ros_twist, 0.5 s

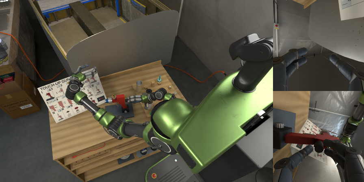R 560 133 1022, 40 92 0, -27 12 96, 23, tips 0 -20 145, 12 19 146, -12 20 146. L 792 285 1248, 42 -90 -11, 91 42 -4, 51, tips 0 34 145, 12 -33 146, -12 -34 146. Base. Camera -84 457 2066, 52 -32 -79, -53 -85 -1

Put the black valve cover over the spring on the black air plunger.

right_twist: {linear: {x: 0.008, y: 0.003, z: 0.000}, angular: {x: 0.00, y: 0.00, z: 0.00}}
right_gripper: {position: 0.023}
right_thumb: {thumb_x: 0.000, thumb_y: 0.000, thumb_z: 0.000}
right_index: {index_x: 0.000, index_y: 0.000, index_z: 0.000}
right_middle: {middle_x: 0.000, middle_y: 0.000, middle_z: 0.000}
left_twist: {linear: {x: 0.001, y: 0.000, z: 0.000}, angular: {x: 0.00, y: 0.00, z: 0.00}}
left_gripper: {position: 0.051}
left_thumb: {thumb_x: 0.000, thumb_y: 0.000, thumb_z: 0.000}
left_index: {index_x: 0.000, index_y: 0.000, index_z: 0.000}
left_middle: {middle_x: 0.000, middle_y: 0.000, middle_z: 0.000}
cmd_vel: {linear: {x: 0.000, y: 0.000}, angular: {z: 0.000}}
